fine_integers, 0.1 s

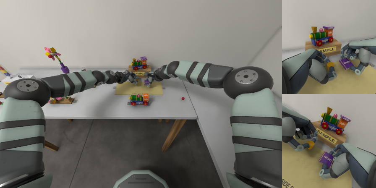R 654 -41 21, 0 41 -91, 100 0 0, 21, tips 14 16 91, 14 62 92, 5 37 54, -8 34 48. L 655 18 38, -1 -76 -65, -100 1 0, 6, tips 15 -25 90, 15 -51 91, 6 -37 54, -8 -35 48. Base. Head 0 47. Camera 135 0 473, 68 0 -73, 0 -100 0
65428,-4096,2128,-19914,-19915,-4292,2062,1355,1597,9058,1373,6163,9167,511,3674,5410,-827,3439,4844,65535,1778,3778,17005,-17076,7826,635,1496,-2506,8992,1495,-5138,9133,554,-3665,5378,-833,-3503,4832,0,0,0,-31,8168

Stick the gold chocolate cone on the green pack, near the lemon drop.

63213,-4022,4679,-19918,-19910,-4299,607,1355,1798,8957,1462,5664,8970,510,3722,5294,-824,3481,4780,62420,2453,5580,17044,-17043,7828,0,1562,-3253,8667,1663,-4252,8704,554,-3765,5285,-832,-3553,4778,-1,-2,1,-39,8168
